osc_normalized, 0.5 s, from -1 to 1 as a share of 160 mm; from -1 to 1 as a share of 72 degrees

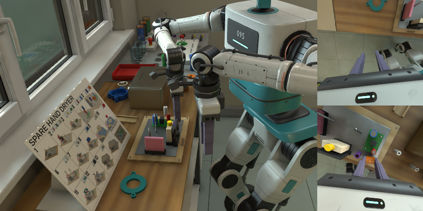R 349 -130 58, 0 0 -100, -24 -97 0, 33. L 399 270 198, 0 0 -100, -26 -97 0, 40. Base. Camera 712 955 764, -22 -84 -50, -95 30 -8

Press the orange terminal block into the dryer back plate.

[-0.002, 0.001, -0.026, -0.007, -0.001, -0.006, 0.62, 0.000, 0.000, 0.000, 0.000, 0.000, 0.000, 0.37, 0.000, 0.000, 0.000]
